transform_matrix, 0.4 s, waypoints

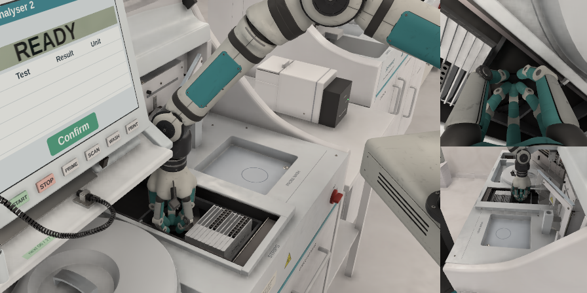R 374 525 19, -2 2 -100, 89 46 -1, 13, tips 0 -26 147, 25 -10 147, 7 9 148, -4 5 148, -10 -4 148. Camera -553 695 792, 82 -24 -52, -26 -96 4
matrix: -0.461 0.887 -0.023 0.374 0.887 0.461 0.020 0.525 0.029 -0.011 -1.000 0.019; gripper: 0.013; thumb: 0.000 -0.026 0.147; index: 0.025 -0.010 0.147; middle: 0.007 0.009 0.148; ring: -0.004 0.005 0.148; little: -0.010 -0.004 0.148

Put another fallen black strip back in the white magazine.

matrix: -0.477 0.879 -0.021 0.379 0.878 0.477 0.017 0.521 0.024 -0.010 -1.000 0.055; gripper: 0.000; thumb: 0.000 -0.020 0.144; index: 0.016 -0.005 0.143; middle: -0.001 -0.002 0.141; ring: 0.003 -0.004 0.141; little: 0.001 0.001 0.141
